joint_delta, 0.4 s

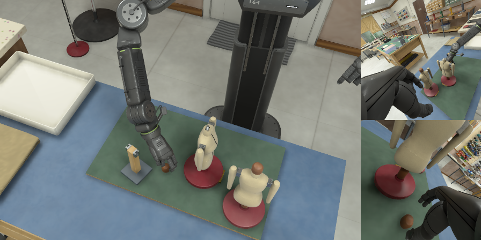R joints 65 48 -105 69 125 -24 -57, 550 -264 76, -1 1 -100, 65 76 0, 59, tips 12 4 105, 20 75 105, 5 75 106, -8 34 55, -18 32 50. L joints 134 71 -122 121 116 -52 15, 433 188 465, -18 -26 -95, -82 57 0, 24, tips 12 -14 104, 13 -64 106, 5 -37 62, -8 -34 56, -18 -33 50. Torso joints 872. Base. Camera 1134 -91 1149, -57 -12 -81, -20 98 0

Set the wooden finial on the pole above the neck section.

R490494506490501506491500t500500500i500499500m500500500r500500500l500500499 L499500500500500500499501t500500500i500501500m500500500r500500500l500500500 B500500500
